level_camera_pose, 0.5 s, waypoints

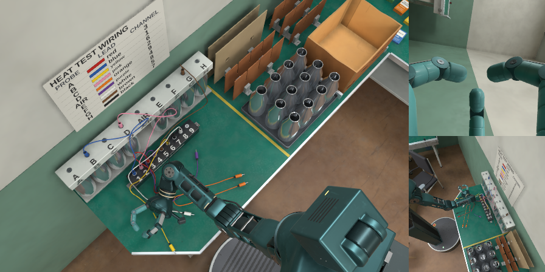R -206 1342 203, -53 -11 -84, -21 -95 25, 27, tips 0 -22 136, 19 11 136, -19 11 137. Base. Camera 1505, 1 92 39, 100 -1 0
R448835301447489416479405525027t500500500i500500500m500500500 B500500500

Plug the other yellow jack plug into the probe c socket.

R459850298489533406497406467027t500501500i500500501
